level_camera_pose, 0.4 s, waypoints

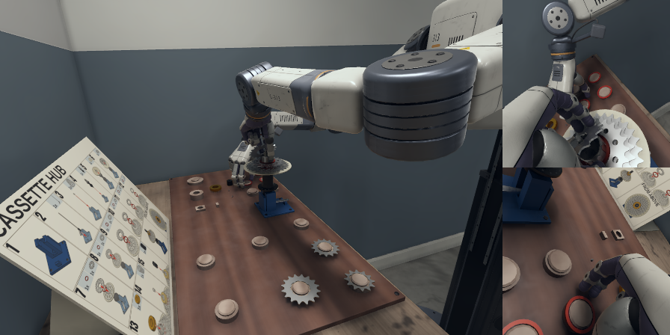R -35 361 855, -1 100 -1, -53 -1 -85, 54, tips 15 12 124, 24 81 126, 7 82 126, -10 40 66, -22 39 60. L 36 209 680, 17 98 7, 23 3 -97, 42, tips 15 -21 124, 24 -77 125, 6 -78 125, -11 -43 56, -22 -42 51. Base. Camera 1210, -2 34 94, 100 5 0
R491590464499600499447499415054t500500500i500500500m500500500r500500500l500500500 L509552420517598507523503403042t500500500i500500500m500500500r500500500l500500500 B500500500

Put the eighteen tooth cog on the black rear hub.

Rm500501500 L509552420516599507523503403021t501494500i500506500m500505500r500501502l501501502
